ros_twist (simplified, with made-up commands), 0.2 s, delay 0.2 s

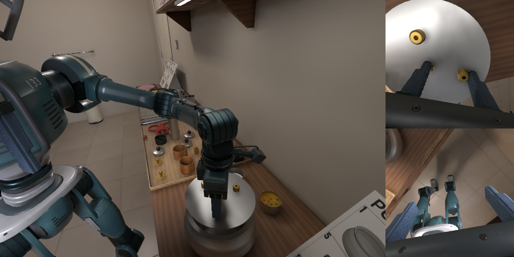R 370 -189 1244, 0 0 -100, 0 -100 0, 110. L 551 77 989, -1 0 -100, 10 -100 0, 61. Base. Camera 613 -223 1364, -31 82 -48, 95 31 -8

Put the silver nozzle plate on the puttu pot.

right_twist: {linear: {x: 0.000, y: 0.000, z: 0.000}, angular: {x: 0.00, y: 0.00, z: 0.00}}
right_gripper: {position: 0.110}
left_twist: {linear: {x: 0.000, y: 0.000, z: 0.000}, angular: {x: 0.00, y: 0.00, z: 0.00}}
left_gripper: {position: 0.051}
cmd_vel: {linear: {x: 0.000, y: 0.000}, angular: {z: 0.00}}
